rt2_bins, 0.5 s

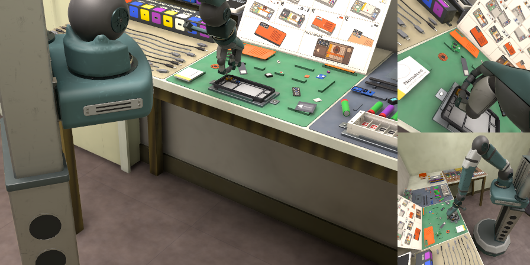R 446 316 28, -8 -2 -100, 82 57 -8, 0, tips 18 36 106, 19 54 108, 6 43 65. Base. Camera -100 -1131 767, 26 82 -51, 95 -30 0

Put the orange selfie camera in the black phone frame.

0 109 114 120 127 128 128 255 128 128 128 128 128 128 128 128 128 128 128 128
